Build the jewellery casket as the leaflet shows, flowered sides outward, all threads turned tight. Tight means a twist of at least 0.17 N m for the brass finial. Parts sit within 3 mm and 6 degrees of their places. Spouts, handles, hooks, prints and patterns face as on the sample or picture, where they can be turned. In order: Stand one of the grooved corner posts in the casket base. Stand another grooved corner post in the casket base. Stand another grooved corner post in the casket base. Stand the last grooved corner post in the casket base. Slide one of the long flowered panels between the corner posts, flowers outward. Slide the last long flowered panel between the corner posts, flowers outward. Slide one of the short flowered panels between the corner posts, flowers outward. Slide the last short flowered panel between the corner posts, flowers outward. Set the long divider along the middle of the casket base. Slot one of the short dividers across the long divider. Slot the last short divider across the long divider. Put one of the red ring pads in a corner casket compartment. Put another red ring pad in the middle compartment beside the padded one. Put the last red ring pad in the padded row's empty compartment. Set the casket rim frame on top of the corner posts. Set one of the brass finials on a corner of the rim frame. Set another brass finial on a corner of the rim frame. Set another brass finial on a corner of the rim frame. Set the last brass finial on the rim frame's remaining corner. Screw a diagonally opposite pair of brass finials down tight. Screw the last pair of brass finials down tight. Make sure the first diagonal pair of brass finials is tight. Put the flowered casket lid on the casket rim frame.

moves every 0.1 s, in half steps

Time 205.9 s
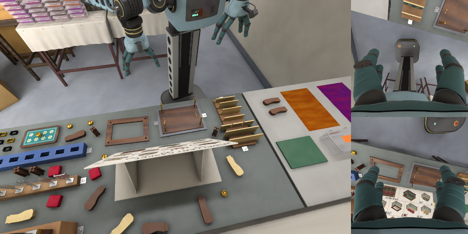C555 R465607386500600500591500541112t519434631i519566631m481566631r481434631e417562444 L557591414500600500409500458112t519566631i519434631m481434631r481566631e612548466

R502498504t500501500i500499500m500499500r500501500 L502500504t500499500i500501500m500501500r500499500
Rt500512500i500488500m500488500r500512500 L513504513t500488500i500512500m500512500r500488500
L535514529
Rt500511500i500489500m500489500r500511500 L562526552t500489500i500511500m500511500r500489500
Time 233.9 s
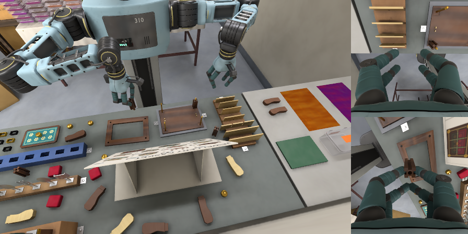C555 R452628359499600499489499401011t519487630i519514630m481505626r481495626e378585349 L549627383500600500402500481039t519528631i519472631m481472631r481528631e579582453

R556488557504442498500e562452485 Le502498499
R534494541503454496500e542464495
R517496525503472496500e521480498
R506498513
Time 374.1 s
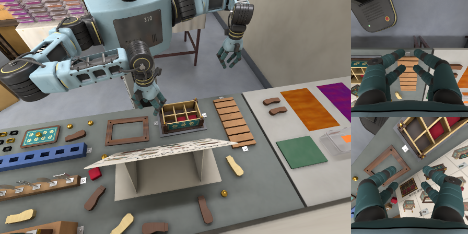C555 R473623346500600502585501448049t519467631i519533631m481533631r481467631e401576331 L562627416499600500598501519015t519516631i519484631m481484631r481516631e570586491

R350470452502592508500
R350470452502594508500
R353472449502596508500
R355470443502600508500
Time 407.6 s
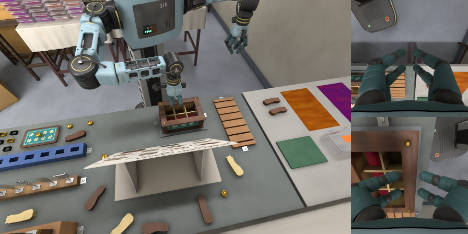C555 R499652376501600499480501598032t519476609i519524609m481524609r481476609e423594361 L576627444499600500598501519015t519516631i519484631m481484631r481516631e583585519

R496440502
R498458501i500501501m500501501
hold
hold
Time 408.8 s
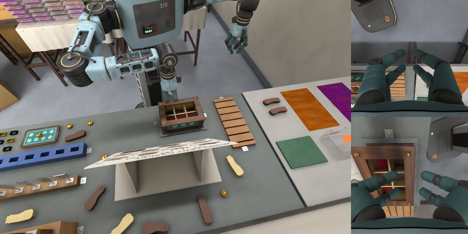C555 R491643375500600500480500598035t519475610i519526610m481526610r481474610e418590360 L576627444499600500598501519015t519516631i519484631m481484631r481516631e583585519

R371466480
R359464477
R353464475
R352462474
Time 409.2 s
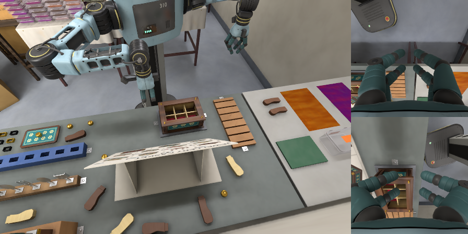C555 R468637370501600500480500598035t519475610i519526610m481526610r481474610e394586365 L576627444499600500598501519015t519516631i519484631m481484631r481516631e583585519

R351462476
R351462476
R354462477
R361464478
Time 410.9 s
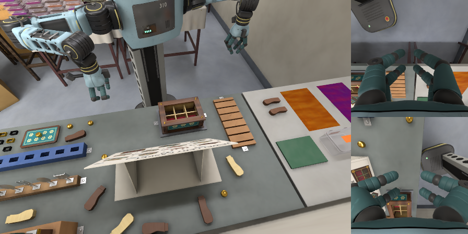C555 R427626363500600500480500598035t519475610i519526610m481526610r481474610e359579397 L576627444499600500598501519015t519516631i519484631m481484631r481516631e583585519

B502501497
B506503488
B513506474
B520508461
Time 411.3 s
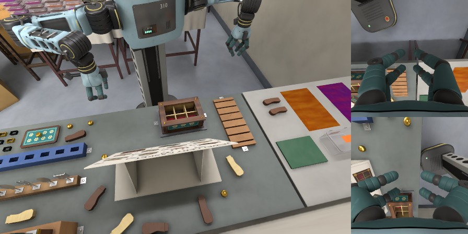C555 R424626363500600500486501599035t519475610i519526610m481526610r481474610e359579400 L577626436499600500599501514015t519516631i519484631m481484631r481516631e587585513

B527511449
B532513440
B536514432
B538514427
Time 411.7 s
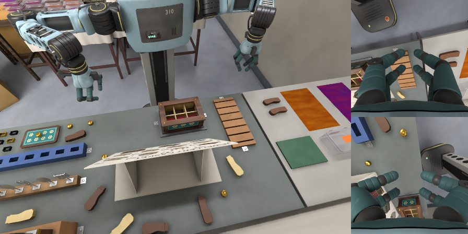C555 R416626362500600500504500600035t519475610i519526610m481526610r481474610e358579410 L580627405499600500600501495015t519516631i519484631m481484631r481516631e603585481

B540515425
B540515425
B538515428
B535514433
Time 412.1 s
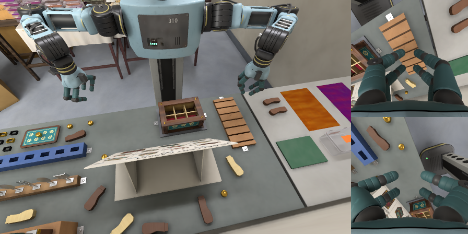C555 R407627362500600500526500597035t519475610i519526610m481526610r481474610e360579422 L576627369499600500596501473015t519516631i519484631m481484631r481516631e615585438

B531512440
B526510450
B520508462
B513506475
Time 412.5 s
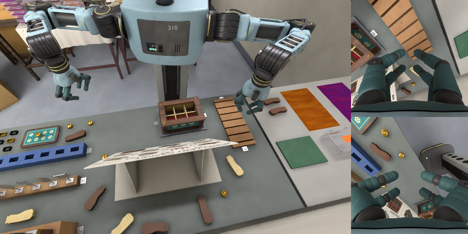C555 R400627364500600500539500592035t519475610i519526610m481526610r481474610e363579431 L569627347499600501592501460015t519516631i519484631m481484631r481516631e618585407

B506503488
hold
hold
hold
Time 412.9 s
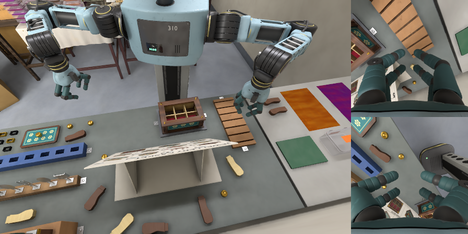C555 R400626365500600499540500591035t519475610i519526610m481526610r481474610e364579432 L568626346499600500591501459015t519516631i519484631m481484631r481516631e618585403

hold
hold
hold
hold
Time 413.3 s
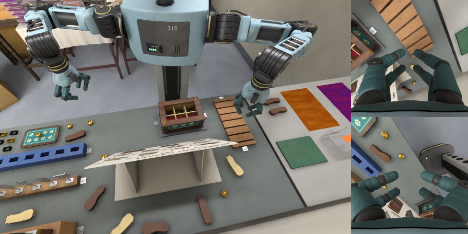C555 R400627364500600500540500592035t519475610i519526610m481526610r481474610e364579432 L568627345499600500591501459015t519516631i519484631m481484631r481516631e617585402

L508506480499506503500t500504500i500496500m500496500r500504500
L515514454497514508500t500511500i500490500m500490500r500510500
L527526421495524512500t500510500
L534534398494530514500m500493500
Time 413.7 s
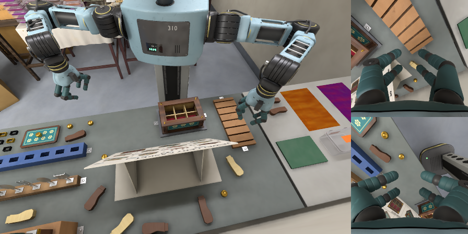C555 R400626364500600500540500592035t519475610i519526610m481526610r481474610e364579432 L571630336494600500587505451033t519525631i519476631m481476631r481524631e617584400

L538540380490536516500
L537542369489540519500
L533544365485542519500
L522546361483544520500
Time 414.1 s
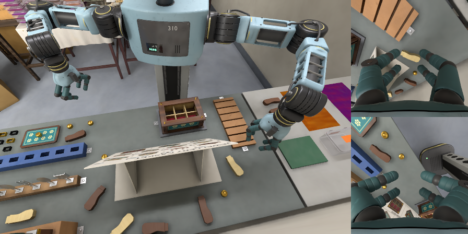C555 R400626364500600500540500592035t519475610i519526610m481526610r481474610e364579432 L577637314483598498572511432036t519526631i519474631m481474631r481526631e615579389

L500546363480544519500e455476397
L475548367479546520500e444484394
L448548374477546521500e434496395
L425548388474544520500
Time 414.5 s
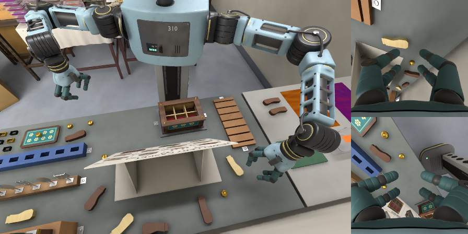C555 R400626364500600500540500592035t519475610i519526610m481526610r481474610e364579432 L572645292469595494549511414036t519526631i519474631m481474631r481526631e606576370

L401548406475540517500
L384546426477534516500
L380544448480528514500
L388542465483522511500
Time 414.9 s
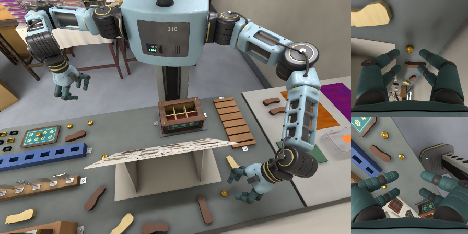C555 R400626364500600500540500591035t519475610i519526610m481526610r481474610e364579432 L553653279459591491531504405036t519526631i519474631m481474631r481526631e594581357

L416540480487516509500
L445538488491510504500
L471526497
hold
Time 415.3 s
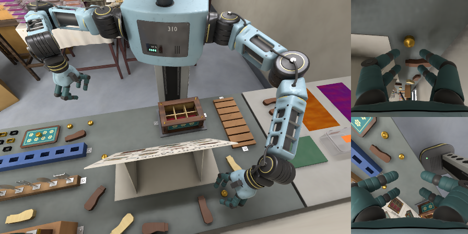C555 R400626364500600500540500592035t519475610i519526610m481526610r481474610e364579432 L544659276457589489525500403036t519526631i519474631m481474631r481526631e588585352

L496502502498500501500
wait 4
L499498503
hold
hold
hold
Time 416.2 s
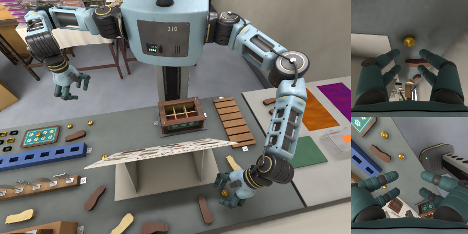C555 R400626364500600500540500592035t519475610i519526610m481526610r481474610e364579432 L543659276456589489525500403036t519526631i519474631m481474631r481526631e588585352

L502512504
L502526504
L502534504
L501532502t500495500i500505500m500505500r500495500
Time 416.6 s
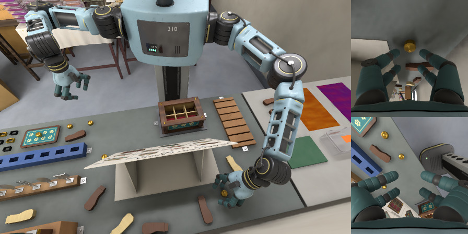C555 R400626364500600500540500591035t519475610i519526610m481526610r481474610e364579432 L544663277456589489525500403036t519526631i519474631m481474631r481526631e588587352

L501522502
L501514502t500495500r500495500
Lt500495500i500505500m500505500r500495500
Lt500495500i500505500m500505500r500496500
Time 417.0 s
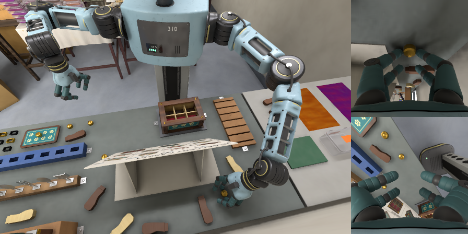C555 R400626364500600500540500592035t519475610i519526610m481526610r481474610e364579432 L544666277456589489525500403024t519520631i519479631m481480631r481519631e587588352

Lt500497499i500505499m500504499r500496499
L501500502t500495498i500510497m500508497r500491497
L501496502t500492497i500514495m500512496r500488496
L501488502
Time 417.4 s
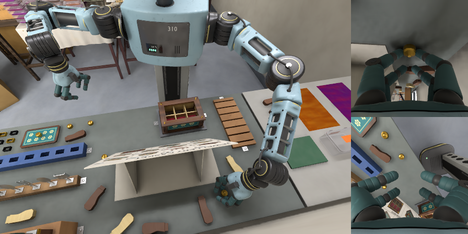C555 R400627364500600500540500591035t519475610i519526610m481526610r481474610e364579432 L544666277456589489525500403020t519518630i519482631m481489628r481510628e587588352

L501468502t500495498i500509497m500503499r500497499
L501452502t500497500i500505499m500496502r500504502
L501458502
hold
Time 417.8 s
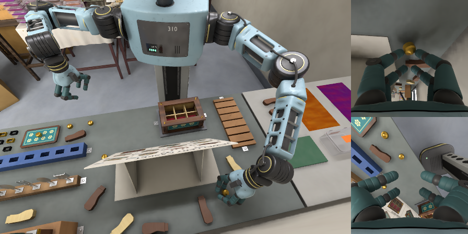C555 R400626365500600500540500592035t519475610i519526610m481526610r481474610e364579432 L544659277457589488525499403016t519517631i519484630m481488629r481511629e589586353

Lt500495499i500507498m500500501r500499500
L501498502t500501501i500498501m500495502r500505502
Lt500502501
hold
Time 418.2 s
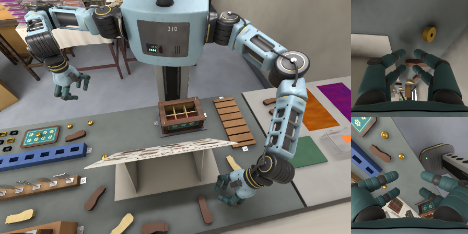C555 R400626364500600500540500592035t519475610i519526610m481526610r481474610e364579432 L544659277456589489525500403016t519516631i519484631m481484631r481515631e589585353

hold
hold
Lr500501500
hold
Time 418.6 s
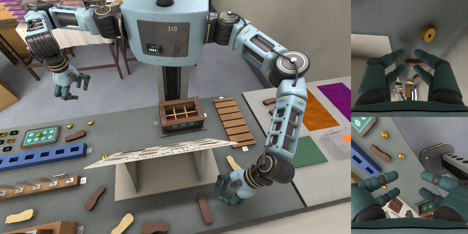C555 R400626364500600500540500591035t519475610i519526610m481526610r481474610e364579432 L544659277456589489525500403017t519517631i519483631m481483631r481517631e589585353

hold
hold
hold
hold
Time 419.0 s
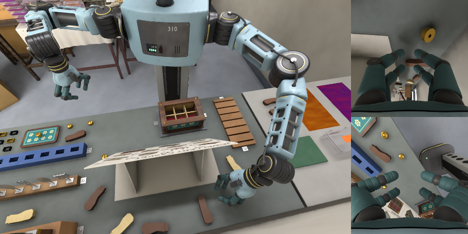C555 R400626364500600500540500592035t519475610i519526610m481526610r481474610e364579432 L544659277456589489525500403017t519517631i519483631m481483631r481517631e589585353

hold
L508494503509484500500t500503500i500497500m500497500r500503500
L515486504517466498500t500509500i500491500m500491500r500509500
L524480504528446497500m500491500
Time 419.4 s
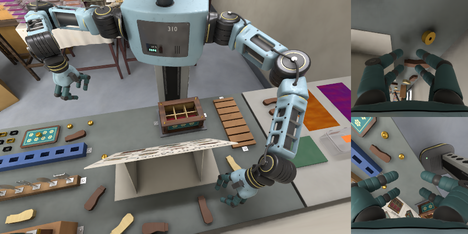C555 R400626364500600500540500592035t519475610i519526610m481526610r481474610e364579432 L545658277458590489536505407027t519522631i519479631m481479631r481522631e589584353

L529476503531434495500
Re499500498 L528480502536428495500i500497500e492472493
L525486501535424494500
L517494498535422494500
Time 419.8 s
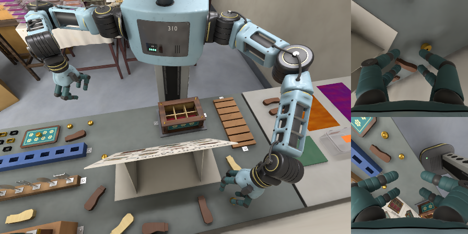C555 R400626364500600500540500591035t519475610i519526610m481526610r481474610e364579432 L550655277465593491571521433035t519526631i519474631m481474631r481526631e589580352

L511502499532420493500
L506508499529420492500
L504508498527420491500
L505510497527420491500
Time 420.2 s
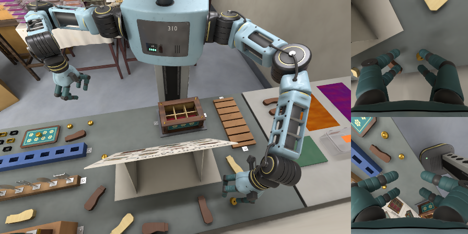C555 R400626364500600500540500592035t519475610i519526610m481526610r481474610e364579432 L551656276473596493594525478035t519526631i519474631m481474631r481526631e585578350

L504510498525420492500
L503510496522418491500e474504484
L505510497521420489500
L504510498518430491500
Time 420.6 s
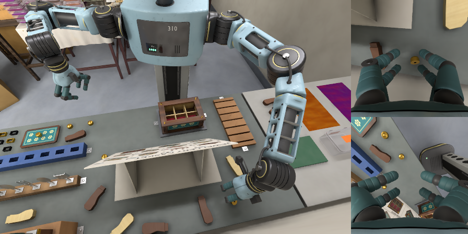C555 R400627364500600500540500592035t519475610i519526610m481526610r481474610e364579432 L552658275481598496594519527035t519526631i519474631m481474631r481526631e581578348

L504508498513444494500e484512490
L503504501507464496500e493512495
hold
hold
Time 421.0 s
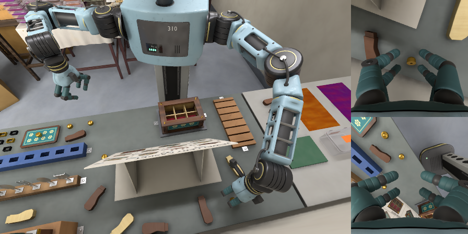C555 R400627364500600500540500592035t519475610i519526610m481526610r481474610e364580432 L553659275484599497587516546035t519526631i519474631m481474631r481526631e579579347

hold
hold
L501514502500504500500
L501530502
L501538502500504500500
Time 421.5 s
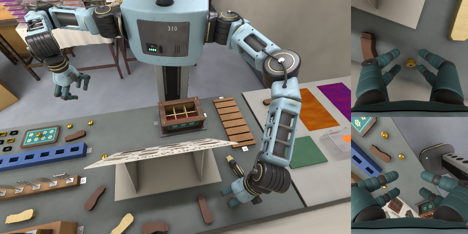C555 R400626364500600500540500591035t519475610i519526610m481526610r481474610e364580432 L552662275484599497588516545035t519526631i519474631m481474631r481526631e579580347

L501534502
L501522502
L501510502
hold
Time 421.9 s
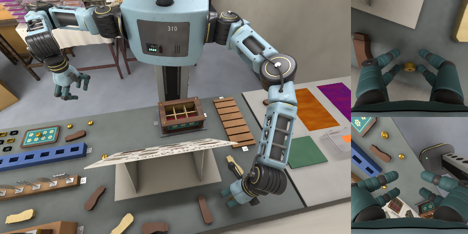C555 R400626364500600500540500592035t519475610i519526610m481526610r481474610e364580432 L553666275484599497588516545035t519526631i519474631m481474631r481526631e578583346

Lt500494500i500505500m500506500r500494500
hold
L501500502t500494500i500505500
Lt500496500i500505500m500505500r500495500
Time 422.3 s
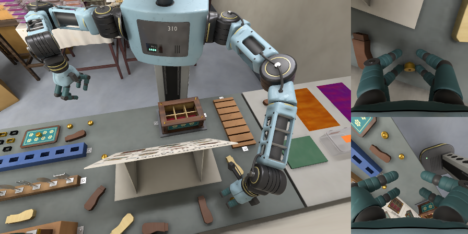C555 R400626364500600500540500591035t519475610i519526610m481526610r481474610e364580432 L553666275484599497588516545024t519519631i519479631m481479631r481520631e578583346

Lt500498499i500502499m500503499r500497499
Lt500494498i500507498m500508497r500492497
Lt500498499i500502499m500504499r500497499
Lt500495498i500508498m500509497r500491497
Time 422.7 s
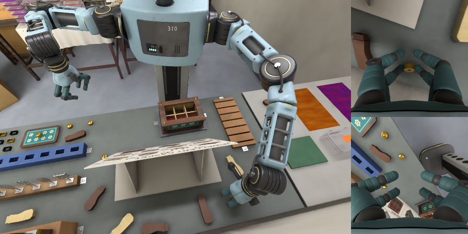C555 R400626364500600500540500592035t519475610i519526610m481526610r481474610e364580432 L553666275484599497588516545015t519515630i519484630m481482631r481518631e577583346

Lt500493498i500512496m500515495r500485495
Lt500492497i500513495m500516494r500483494
Li500508497r500485494
L502494504t500508503i500490504m500500501r500500501
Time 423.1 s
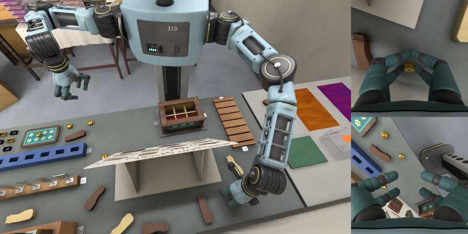C555 R400626364500600500540500592035t519475610i519526610m481526610r481474610e364580432 L553666275484599497588516545000t519508627i519494626m481483631r481517630e577583346

L502488504
L501472502
L499458503m500502500
L499462503
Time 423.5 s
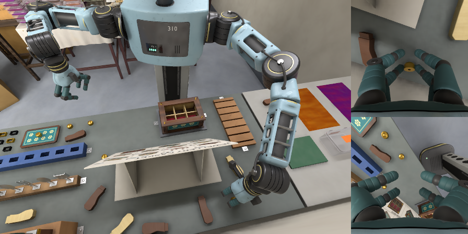C555 R400626364500600500540500591035t519475610i519526610m481526610r481474610e364580432 L552662275484599497588516545017t519517631i519483631m481481632r481519632e579581347

Lm500503499r500497499
hold
Lm500503499
Lm500503499r500497499
Lr500496499
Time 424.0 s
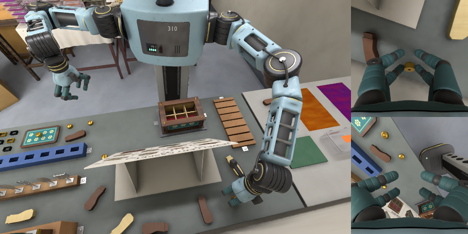C555 R400627364500600500540500592035t519475610i519526610m481526610r481474610e364580432 L553660275484599497588516545018t519517631i519483631m481482632r481518632e579580347

L507498505497510499500t500495500i500504500m500502499r500498499
L520496512493530499500
L537492520486554498500i500504500
L552490528481574498500t500499499i500502499m500506498r500494498
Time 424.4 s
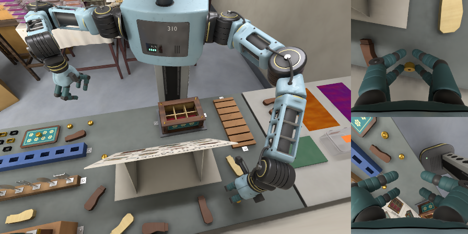C555 R400627364500600500540500592035t519475610i519526610m481526610r481474610e364580432 L556660277484599495595517525009t519512631i519487631m481482631r481519631e583579349

L559488533476586496500t500497498i500507497m500512496r500488496
L562490534475590495500t500493496i500512494m500517493r500482493
L556490532472592494500t500493497i500512495m500518493r500482493
L550492528471590492500i500508496
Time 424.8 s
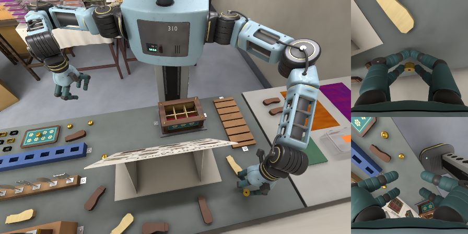C555 R400626364500600500540500591035t519475610i519526610m481526610r481474610e364580432 L566658282483598489595513471000t519508628i519495627m481483631r481517631e594578357

L544494525469588491500t500500501i500501500m500513495r500486495
L539498523468586489500t500505502i500493503m500505499r500494499
L532500520465582488500
L526500516463580485500t500502500i500497501m500508497r500491497
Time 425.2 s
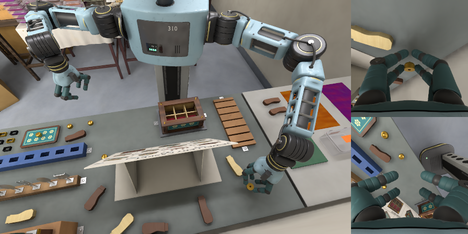C555 R400626364500600500540500591035t519475610i519526610m481526610r481474610e364580432 L573658285481596479569498427005t519512630i519490629m481482631r481518632e603579365

L522502516462578483500t500496498i500506497m500515494r500485494
L521502514461576480500t500493497i500510495m500518493r500482492e529506544
L518502513460576478500r500482493e529506544
L518502513459574476500i500505498e527506545
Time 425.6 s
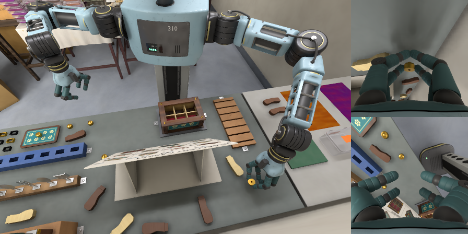C555 R400626364500600500540500592035t519475610i519526610m481526610r481474610e364580432 L576658287480592466528472408000t519508628i519495627m481483631r481517631e608580373

L518504513458574474500t500503501i500496502m500508497r500492497e524510544
L518504513457572472500t500505502i500493503m500506498r500495498e522510545
L518504513458570470500
L518504513458568465500t500499500i500501499m500512496r500489496
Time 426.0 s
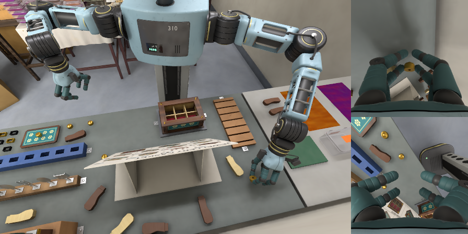C555 R400626364500600500540500592035t519475610i519526610m481526610r481474610e364579432 L579659289477585453483449416006t519512630i519490629m481482631r481518631e612582381

L518504513457568463500t500493497i500509495m500518493r500482493
L518504513456566462500i500510495
L518504513457564459500t500496498i500507497
L518504513455562455500t500500501i500501500m500513495r500487495
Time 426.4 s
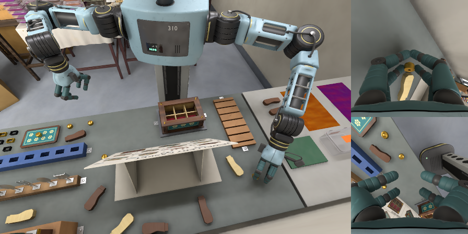C555 R400626364500600500540500592035t519475610i519526610m481526610r481474610e364579432 L582660290476577441441440445000t519507628i519495627m481483631r481517631e615584388

L518504513454560454500t500505502i500493503m500506498r500495498
L518504513455558451500
L518504513454556449500t500502500i500497501m500508497r500492497
L518504513455554446500t500496498i500506498m500515495r500485495
